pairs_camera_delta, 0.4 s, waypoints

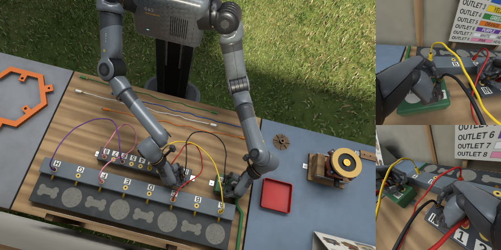R -16 218 1192, 62 15 77, 3 98 -21, 1, tips 15 34 107, 25 57 110, 6 45 63, -14 43 56. L 143 254 1181, -74 10 67, 12 -95 28, 1, tips 17 -33 107, 25 -57 109, 6 -45 63, -14 -43 56. Base. Camera 1236, 9 -37 -92

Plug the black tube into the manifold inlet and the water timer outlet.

R: position x=-1 y=+4 z=+8 rotation rx=+0.3 ry=-0.2 rz=+0.1 grip=-1 thumb thumb_x=+5 thumb_y=+19 thumb_z=-9 index index_x=-2 index_y=-18 index_z=-13 middle middle_x=+0 middle_y=+0 middle_z=+0 ring ring_x=+0 ring_y=+0 ring_z=+0 | L: position x=+0 y=+4 z=+7 rotation rx=+0.3 ry=+0.0 rz=+0.0 grip=-1 thumb thumb_x=+4 thumb_y=-18 thumb_z=-8 index index_x=-1 index_y=+18 index_z=-12 middle middle_x=+0 middle_y=+0 middle_z=+0 ring ring_x=+0 ring_y=+0 ring_z=+0
